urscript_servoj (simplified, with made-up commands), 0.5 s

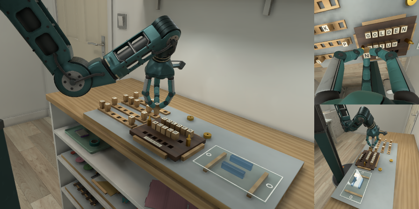R joints 69 23 102 43 -112 119, 295 -355 126, 0 0 -100, -97 -24 0, 17, tips 0 -17 152, 14 8 152, -14 8 152. Torso joints 752. Base. Camera -396 -437 402, 92 11 -37, 14 -99 6
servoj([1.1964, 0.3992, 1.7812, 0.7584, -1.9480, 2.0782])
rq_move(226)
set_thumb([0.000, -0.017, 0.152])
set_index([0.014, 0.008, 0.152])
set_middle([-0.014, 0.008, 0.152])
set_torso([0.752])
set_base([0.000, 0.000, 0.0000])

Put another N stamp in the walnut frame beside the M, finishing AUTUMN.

servoj([1.4089, 0.5497, 1.4671, 0.7610, -1.9557, 1.8095])
rq_move(252)
set_thumb([0.000, -0.009, 0.148])
set_index([0.002, 0.002, 0.146])
set_middle([-0.003, 0.002, 0.146])
set_base([0.000, 0.000, -0.0002])
